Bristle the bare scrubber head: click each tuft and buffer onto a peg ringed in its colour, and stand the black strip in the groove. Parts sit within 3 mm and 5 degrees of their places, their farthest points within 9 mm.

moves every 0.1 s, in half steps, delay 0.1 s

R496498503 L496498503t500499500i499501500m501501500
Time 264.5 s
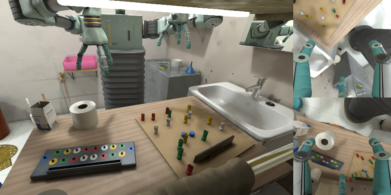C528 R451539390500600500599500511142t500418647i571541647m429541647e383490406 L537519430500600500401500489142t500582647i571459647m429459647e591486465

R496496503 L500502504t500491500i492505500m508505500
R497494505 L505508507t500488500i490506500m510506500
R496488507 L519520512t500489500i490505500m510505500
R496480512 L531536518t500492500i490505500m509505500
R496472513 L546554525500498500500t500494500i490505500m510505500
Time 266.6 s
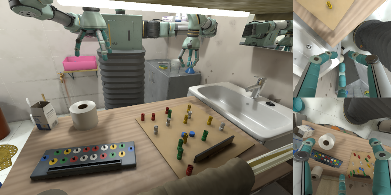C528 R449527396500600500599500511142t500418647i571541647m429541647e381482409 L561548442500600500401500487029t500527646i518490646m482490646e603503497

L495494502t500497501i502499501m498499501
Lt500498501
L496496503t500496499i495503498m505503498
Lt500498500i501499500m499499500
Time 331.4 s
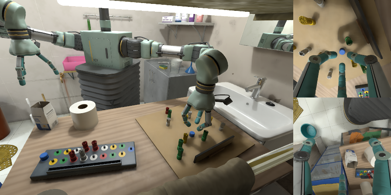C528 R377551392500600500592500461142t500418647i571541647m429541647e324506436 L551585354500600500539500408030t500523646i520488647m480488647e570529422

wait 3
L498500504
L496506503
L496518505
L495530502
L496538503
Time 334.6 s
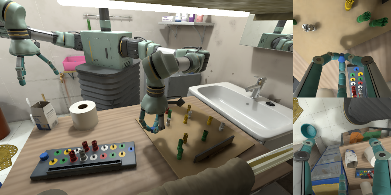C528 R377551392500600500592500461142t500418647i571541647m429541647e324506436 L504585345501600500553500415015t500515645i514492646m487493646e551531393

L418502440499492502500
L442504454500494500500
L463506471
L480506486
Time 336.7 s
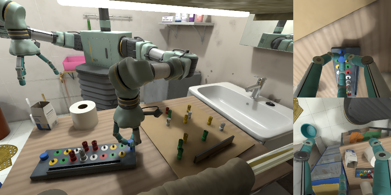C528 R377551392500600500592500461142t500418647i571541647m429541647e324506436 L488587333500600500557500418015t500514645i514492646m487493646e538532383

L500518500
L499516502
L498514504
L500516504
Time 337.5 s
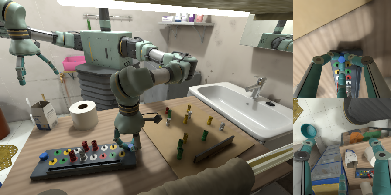C528 R377551392500600500592500461142t500418647i571541647m429541647e324506436 L488593333500600500557500418014t500515645i514492646m487493646e538535383

hold
L499504502
L501498503t500484492i476512485m523512485
L500496504t500495498i491504496m509504496
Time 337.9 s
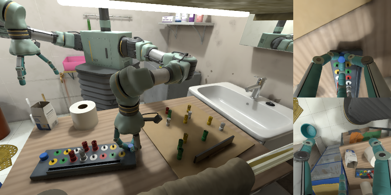C528 R377551392500600500592500461142t500418647i571541647m429541647e324506436 L488593332500600500557500418014t500515645i514492646m487493646e538535383

Lt500501500i501500500m499500500
Lt500502500i502499500m499499500
L500498504t500503500i502499500m498499500
Lt500503500i503498500m497498500
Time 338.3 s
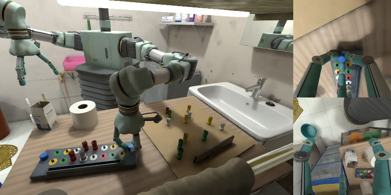C528 R377552392500600500592500461142t500418647i571541647m429541647e324506436 L488593333500600500557500418020t500518646i517491646m485491646e538535383

Lt500506500i504497500m494496500
hold
hold
hold
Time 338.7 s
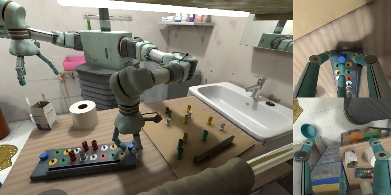C528 R377551392500600500592500461142t500418647i571541647m429541647e324506436 L488593333500600500557500418031t500523646i520488646m479488646e538535383

L499490502t500501501
L499484502
L499474502
L498472504t500496500i497502500m503502500
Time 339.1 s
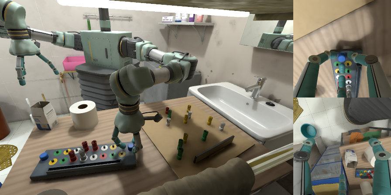C528 R377551392500600500592500461142t500418647i571541647m429541647e324506436 L488591333500600500557500418032t500524647i521488646m479488646e538534383

L498474504t500495500i496502500m504503500
L498480504t500495500
Lt500495500i496502500m504502500
Lt500495500i496502500m504502500
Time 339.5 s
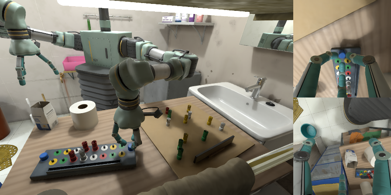C528 R377551392500600500592500461142t500418647i571541647m429541647e324506436 L488588333500600500557500418022t500518647i517490646m483490647e538532383

L501498503t500495500i496502500m504502500
L501500503t500495500i496502500m504503500
Lt500495500i496503500m504503500
Lt500496500i496503500m504503500
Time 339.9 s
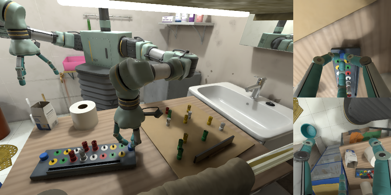C528 R377551392500600500592500461142t500418647i571541647m429541647e324506436 L489588333500600500557500418011t500512647i512493647m487493647e538532383

Lt500499500i498501500m503501500
Lt500494497i493504496m507504496
Lt500499500i498501500m502501500
Lt500496498i495503497m505503497
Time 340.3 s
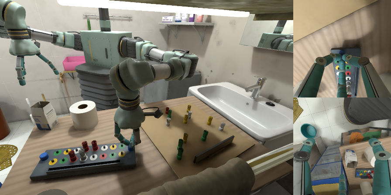C528 R377551392500600500592500461142t500418647i571541647m429541647e324506436 L489588333500600500557500418001t500508646i508496645m492496645e538532383

L498504504m504502498
L498510504t500501501i501500501m499500501
L499518502t500502501
L499520502
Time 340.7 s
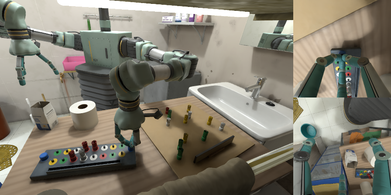C528 R377551392500600500592500461142t500418647i571541647m429541647e324506436 L488589333500600500557500418002t500509647i508496646m492496646e538533383

L499524502m499499501
L499530502i500499501
L502532501
Lt500499500
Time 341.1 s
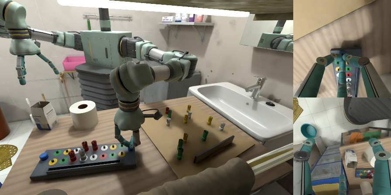C528 R377551393500600500592500461142t500418647i571541647m429541647e324506436 L488590333500600499557499418002t500510646i508497645m493497645e538534383

Lt500496498i496501499m504501499
Lt500494498i494502498m505502498
hold
L501526503t500495498
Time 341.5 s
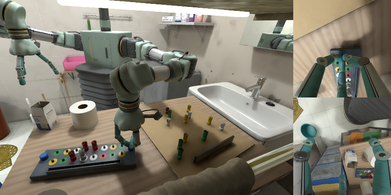C528 R377551393500600500592500461142t500418647i571541647m429541647e324506436 L488590333500600499557499418000t500509646i507496644m494496645e538534383

L500512504
L500496504t500496498i496502498
R500498500 L500484504t500500499i500500499m500500499
L500476504t500507500i506496501m493496501
L500476504t500511501i510494502m489494502
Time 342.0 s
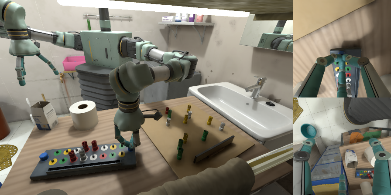C528 R377552392500600500592500461142t500418647i571541647m429541647e324506436 L488589332500600500557500418001t500509646i507496645m493496645e538533383

Lt500510501i510494502m490494502
hold
hold
hold
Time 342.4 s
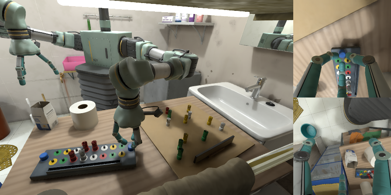C528 R377551392500600500592500461142t500418647i571541647m429541647e324506436 L489587333500600500557500418024t500520646i517490646m483490647e538532383

L499496502t500501500
L502488505
L507480512
L524474528500502500500
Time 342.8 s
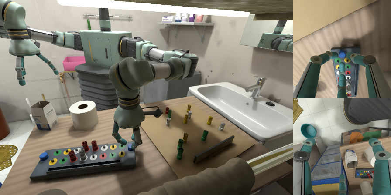C528 R377551392500600500592500461142t500418647i571541647m429541647e324506436 L489586333500600500557500418025t500521646i518490647m482490647e539531383

L541474543500506500500
L565478563500510500500
L579482579500514500500
L591488592500516500500
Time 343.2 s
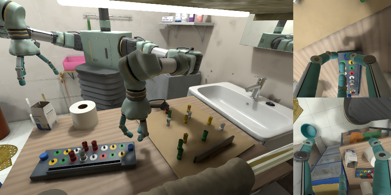C528 R377552392500600500592500461142t500418647i571541647m429541647e324506436 L497583341500600500554500416025t500521647i518490647m482490647e549530392

L594492595500518500500
L595496596500518500500
L595498593500516500500
L584502584502512501500
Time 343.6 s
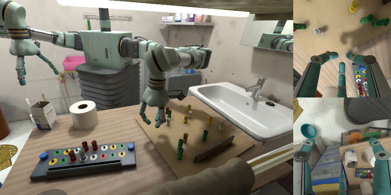C528 R377551392500600500592500461142t500418647i571541647m429541647e324506436 L514582357500600499544499410025t500521647i518490647m482490647e564529411

L568504569503510499500
L548508548
L527508531
L513506515
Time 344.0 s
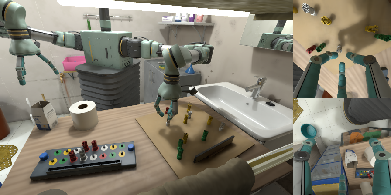C528 R377551392500600500592500461142t500418647i571541647m429541647e324506436 L526583369500600500539500408025t500521647i518490647m482490647e571528424

hold
hold
hold
hold
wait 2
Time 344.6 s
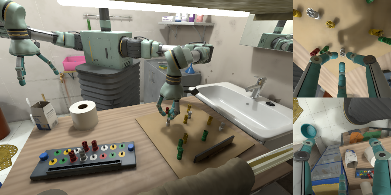C528 R377551392500600500592500461142t500418647i571541647m429541647e324506436 L527584370500600500539500408025t500521647i518490647m482490647e571528425

hold
L499500502
L499508502
L500518500
L500526500
L500526500t500495500i496502500m504503500
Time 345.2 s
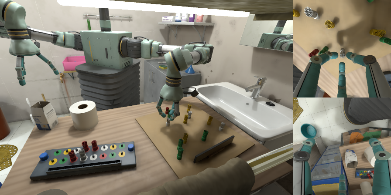C528 R377551392500600500592500461142t500418647i571541647m429541647e324506436 L527587369500600500539500408025t500521647i518490647m482490647e571528425

L499520502
L499512502t500495500i496502500m505503500
Lt500495500i496503500m505503500
Lt500495500i496503500m505502500
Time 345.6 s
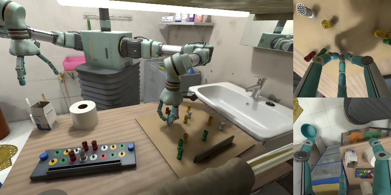C528 R377551392500600500592500461142t500418647i571541647m429541647e324506436 L527590369500600500539500408014t500515647i514492647m487493647e571528425

Lt500501500i498501500m501500500
Lt500491495i488507493m512507493
Lt500482489i477513484m523513483
L499492502t500475485i470517476m530517475
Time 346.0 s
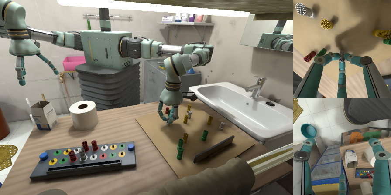C528 R377552392500600500592500461142t500418647i571541647m429541647e324506436 L527590369500600500539500408010t500513646i512494646m489494646e571528425

L498482504i471516477
L494464499499502502500t500477486m528517477
L487446496500504500500t500478486
L467434481500508500500
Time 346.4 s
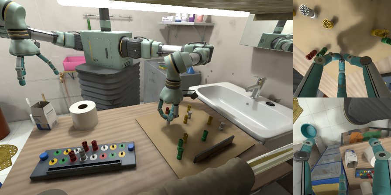C528 R377551392500600500592500461142t500418647i571541647m429541647e324506436 L526586369500600500538500408009t500512645i512494646m490493646e571528424

L440432464500512500500
L413444446500516500500
L397462434500516500500
L390480430500516500500
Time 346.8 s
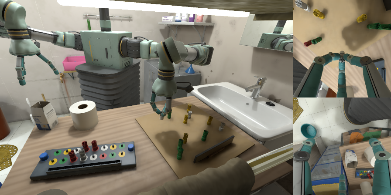C528 R377552392500600500592500461142t500418647i571541647m429541647e324506436 L513576360500600500530500405009t500512645i512494646m490493646e563529409

L388490429498516499500
L388494429498516499500
Re500500500 L387496431498516499500e403496403
L388498429499516502500e397494411
